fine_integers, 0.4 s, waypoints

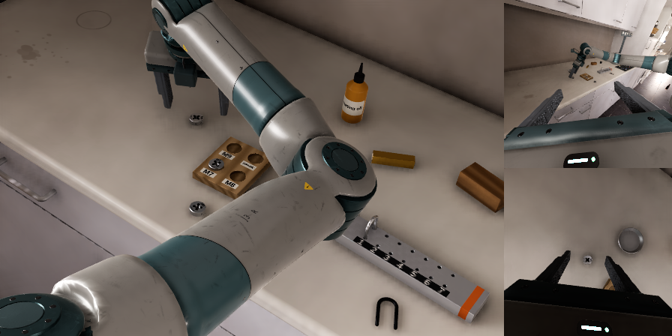R 739 -440 945, 35 -11 -93, -29 -96 1, 86. L 627 99 1196, -3 -96 -27, -96 -5 28, 128. Camera -245 -336 1727, 71 -15 -68, -15 -99 6
73923,-43971,94512,29957,-4460,5639,8592,62669,9940,119564,15434,-11740,8521,12800

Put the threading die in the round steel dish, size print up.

73980,-44152,92474,29977,-4463,5657,4426,62661,9951,119562,15428,-11744,8530,12800
